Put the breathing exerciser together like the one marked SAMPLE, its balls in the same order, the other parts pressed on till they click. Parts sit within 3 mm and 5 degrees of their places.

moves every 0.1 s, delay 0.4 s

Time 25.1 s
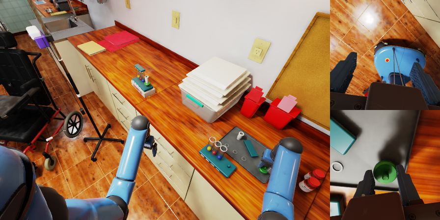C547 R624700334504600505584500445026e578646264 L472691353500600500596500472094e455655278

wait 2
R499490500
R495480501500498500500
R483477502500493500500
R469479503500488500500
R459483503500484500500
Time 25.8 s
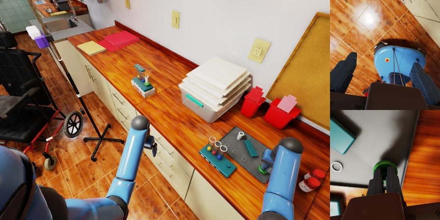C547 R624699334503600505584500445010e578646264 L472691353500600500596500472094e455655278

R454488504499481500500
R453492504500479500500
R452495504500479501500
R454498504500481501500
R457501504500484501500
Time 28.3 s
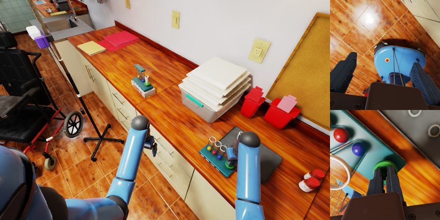C547 R581695339500600506600500501010e562652260 L473691354500600500596500472094e455655279

R499503499
R499499500
R499497500
R499496500
hold
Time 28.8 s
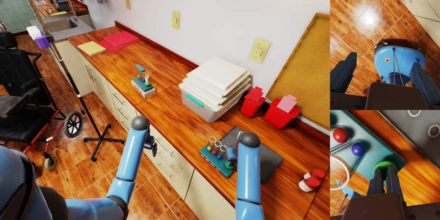C547 R581695339500600507600500501010e561652259 L472691353500600500596500472094e455655279

hold
hold
hold
hold
hold
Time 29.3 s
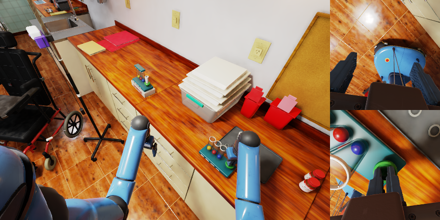C547 R581694338500600506600500501010e561652259 L472691353500600500596500472094e455655279

R500501499
R500502499501500500536
hold
hold
hold
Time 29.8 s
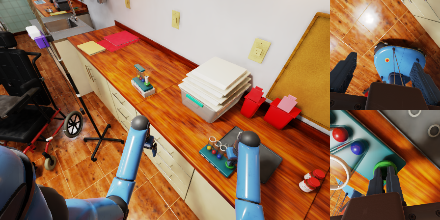C547 R581695338500600506600500501010e561652259 L472691353500600500596500472094e455655278

hold
hold
hold
hold
R501490499
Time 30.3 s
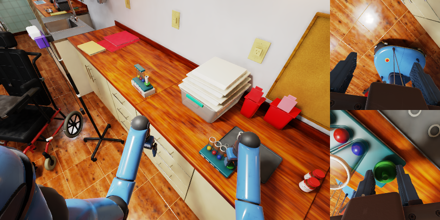C547 R581695338500600506600500501046e561652258 L472691353500600500596500472094e455655279

R504479499501500500500
R512470501503503499500
R520467505504505499500
R528472518505507499500
R532481532506509498500
R531493543507510498500
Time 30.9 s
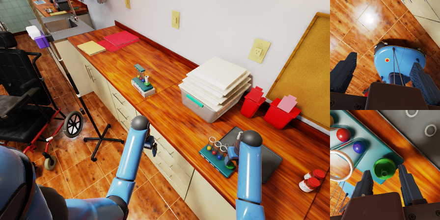C547 R582689338500600508600500501046e562651259 L472691353500600500596500472094e455655278

R528504549508511498500
R525511551508511499500
R522515550509510499500
R519517548509509499500
R516518544507508499500
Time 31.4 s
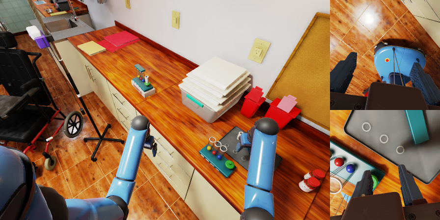C547 R598679354505598519599498484046e570644273 L472691353500600500596500472094e455655279

R511515534505505499500
R506511523504502499500
R502506512502501500500
hold
hold
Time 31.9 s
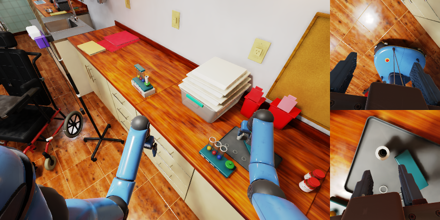C547 R609687380511595530594499467046e576629288 L472691353500600500596500472094e455655279

hold
R501511503
R501523505
R501523504
R500518501
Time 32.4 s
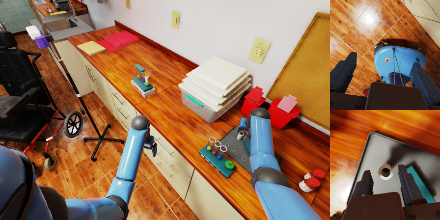C547 R610690384511594532594500466046e576627291 L472691353500600500596500472094e455655279

R500509499
hold
hold
R500499500500500500460
R500500500500500500460
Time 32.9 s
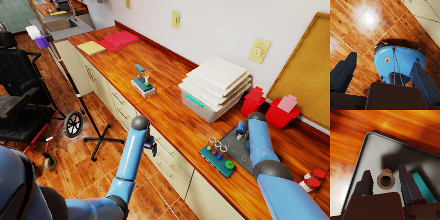C547 R611700385511594531594500466046e578621294 L472691353500600500596500472094e455655278

R500500500500500500460
hold
hold
hold
hold
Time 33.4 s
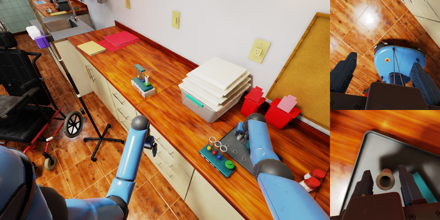C547 R611700385511594532594500466046e578621295 L472691353500600500596500472094e455655279

hold
R500500500500500500470
hold
hold
hold
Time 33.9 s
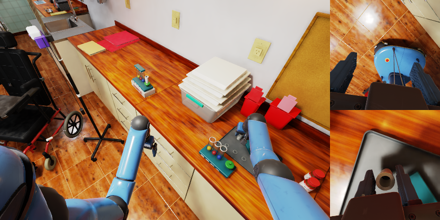C547 R611700385511594532594500466028e578621295 L472691353500600500596500472094e455655279

R499490499501500499500
R497480497502500499500
R491477487501499500500
R485478476499498501500
R480480467
R475481460499498500500
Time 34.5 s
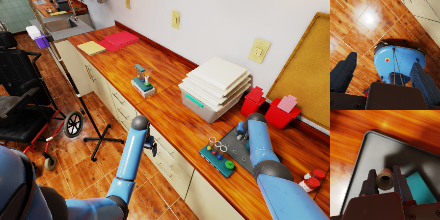C547 R610697385512594533594500466028e576626291 L472691353500600500596500472094e455655278

R471483455499496500500
R468485451499496500500
R467488450499496500500
R468491450499497500500
R471495455499497501500
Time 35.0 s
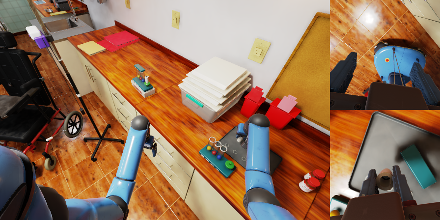C547 R602686371511594533595500469028e570641277 L472691353500600500596500472094e455655279

R479500467
R487504480
R494504491
hold
R500500500
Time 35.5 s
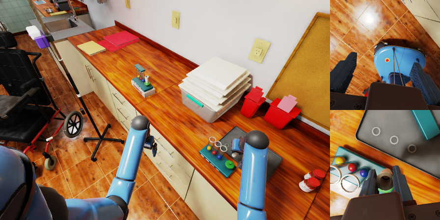C547 R584680343509594533597500476028e559655251 L473691353500600500596500472094e455655279

hold
R500501499
R500504499
R500507499501500499500
R500508499
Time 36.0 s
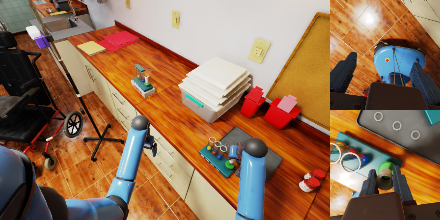C547 R581681340508594533597500476028e558655248 L472691353500600500596500472094e455655278

R500508500
R500508500
R500508500
R500509499
R500511500
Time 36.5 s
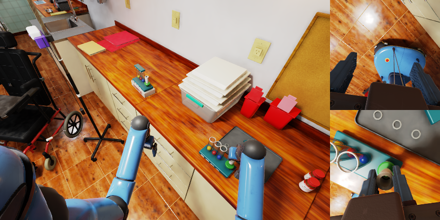C547 R581684339509594533597499476028e558656247 L472691353500600500596500472094e455655279

R500513500
R500514499
R500511499
R500510499
R500506499
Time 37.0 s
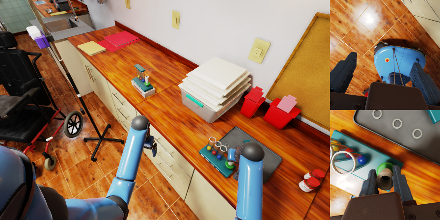C547 R581687340509593534597499476028e558656246 L473691353500600500596500472094e455655279

R500502499
R500499499
R500497499
hold
hold
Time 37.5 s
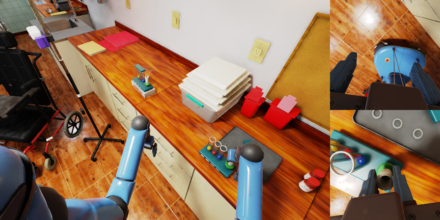C547 R581687340509594534597499476028e558656245 L472691353500600500596500472094e455655279

hold
hold
hold
R500499500
hold
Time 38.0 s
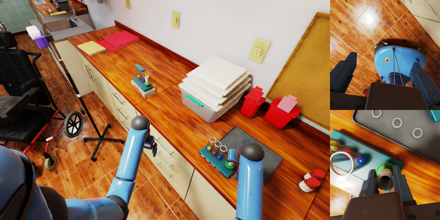C547 R581687339509594533597499476028e558656246 L472691353500600500596500472094e455655279

hold
R499500500
R500502500500500500518
hold
hold
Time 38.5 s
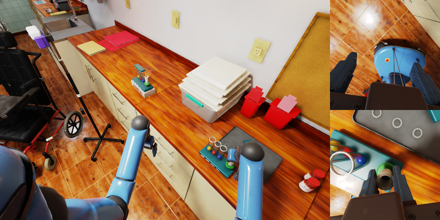C547 R581687339509594533597499476028e558656246 L472691353500600500596500472094e455655278

hold
hold
hold
hold
hold
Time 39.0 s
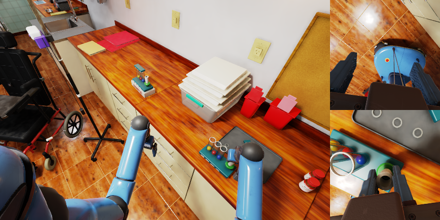C547 R581687339509594533597499476039e558656246 L472691353500600500596500472094e455655279

R500490500
R500479499
R505476495499499500500
R513477492499497500510
R526484497498496501500
R539493506496494501500
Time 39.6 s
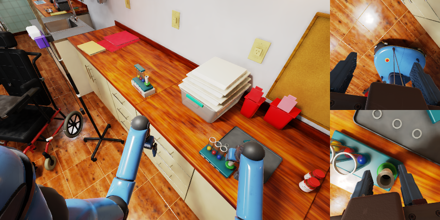C547 R581683339509594533597499476046e558656247 L472691353500600500596500472094e455655279

R545504519496492500500
R545514528495490500500
R542521532495489500500
R538525533496490500500
R532528531496491500500
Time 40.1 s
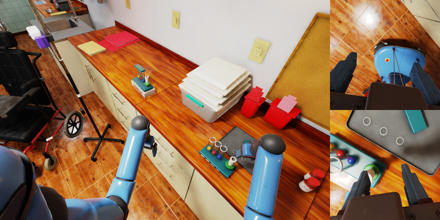C547 R597677341505595529599499486056e566652257 L472691353500600500596500472094e455655279

R528529527497492500500
R519526519499495500500
R511521511500497500500
R504512505
R500503501500500499500
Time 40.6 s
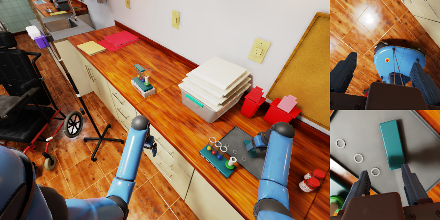C547 R617691358499598521600500504056e580638275 L472691353500600500596500472094e455655278

hold
R499500500
hold
R500501501
R500507509
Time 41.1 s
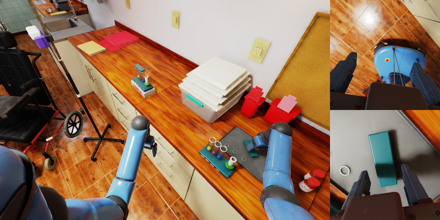C547 R620697361498598520600500507056e583635279 L472691353500600500596500472094e455655279

R499515516500499500500
R499518512
R500519504
R500512500
R500503499
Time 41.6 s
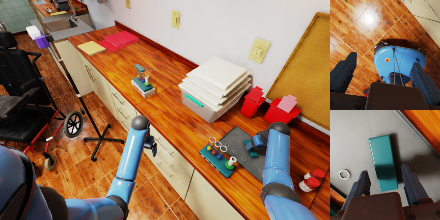C547 R620701365498598520600500508056e584631283 L472691353500600500596500472094e455655279

hold
R500500500500500500460
R500500500500500500460
R500500500500500500460
R500500500500500500460
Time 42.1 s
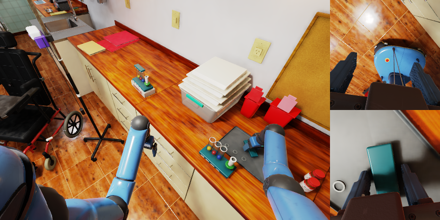C547 R620706366498598520600500508056e585628286 L472691353500600500596500472094e455655279

R500499500500500500490
R500499499500500500490
R500500499500500500490
R500500500
hold
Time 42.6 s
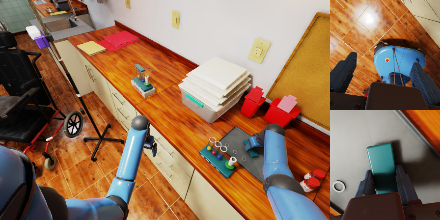C547 R620706366498598520600500508037e585628286 L472691353500600500596500472094e455655278

hold
hold
hold
hold
R499489499
R497477499500498500500
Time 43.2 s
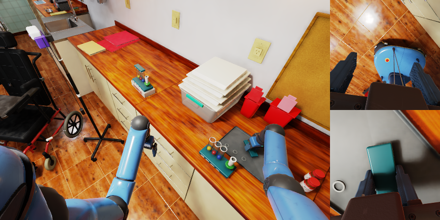C547 R620706366498598520600500508037e585628286 L472691353500600500596500472094e455655278

R490467498500495500500
R481462496500493500500
R471460494500490500500
R462461492499487500500
R457465491499486500500
R455469491500485500500
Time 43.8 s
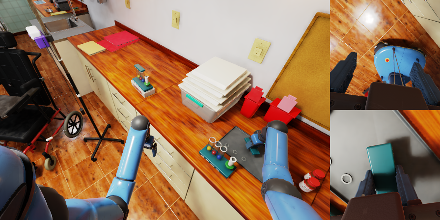C547 R617695365498598521599500513037e581633281 L472691353500600500596500472094e455655278

R452473491500484501500
R450476490500484501500
R449480490503485500500
R448485491505487500500
R449492491504489500500
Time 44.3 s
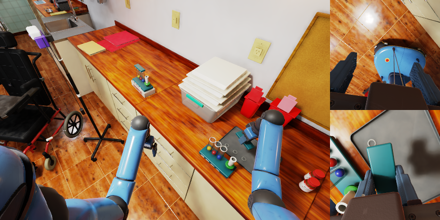C547 R595675361494598520593499537037e571640277 L472691353500600500596500472094e455655279

R454500491502490500500
R469508493498493501500
R485513496495496501500
R495509498496498501500
hold
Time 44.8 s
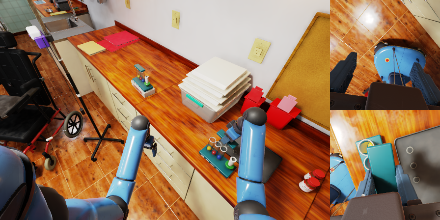C547 R568667356489597523581495559037e560646271 L472691353500600500596500472094e455655279

hold
hold
R506506505499500500500
R512512510498500500500
R510512508
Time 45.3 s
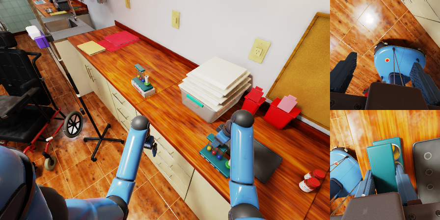C547 R561671354487597518577499563037e559646270 L472691353500600500596500472094e455655278

R504510503
R500508500
R499506499
R499508499
R500509500
